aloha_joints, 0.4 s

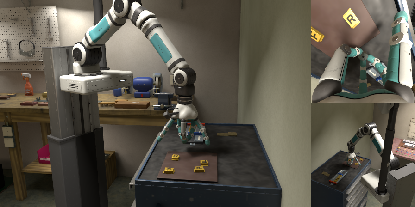R joints -2 49 91 0 40 -115, 641 22 61, -1 0 -100, -46 89 0, 19, tips 0 -17 145, 100 -33 140, 10 15 146, -11 15 145, -92 -30 144. Torso joints 888. Camera 1315 -916 475, -64 73 -22, 75 66 -3
[-0.037, 0.852, 1.592, -0.003, 0.704, -2.013, 0.12, 0.000, -0.017, 0.145, 0.100, -0.033, 0.140, 0.010, 0.015, 0.146, -0.011, 0.015, 0.145, -0.092, -0.030, 0.144, 0.888]

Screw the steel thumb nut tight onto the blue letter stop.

[-0.229, 0.820, 1.654, 0.001, 0.669, -2.546, 0.03, 0.000, 0.006, 0.130, 0.100, -0.033, 0.140, -0.002, -0.005, 0.132, 0.001, -0.001, 0.133, -0.089, -0.029, 0.145, 0.888]
